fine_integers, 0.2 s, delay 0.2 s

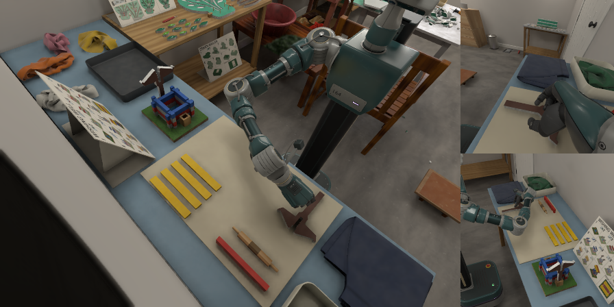R 444 117 100, -46 11 -88, 16 99 4, 17, tips 15 24 124, 16 69 126, 7 44 74, -10 40 66, -22 39 60. Base. Camera 902 149 835, -44 -36 -82, -69 72 6
44415,11743,9964,-1957,-26422,-1103,1745,1511,2418,12408,1562,6939,12588,660,4386,7417,-1027,3982,6590,-2167,3871,5985,0,0,0

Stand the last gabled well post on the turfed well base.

43480,16279,5187,-32,-27024,-220,1762,1512,2402,12408,1556,6861,12579,658,4390,7431,-1034,3991,6517,-2116,3918,5955,0,-5,-2
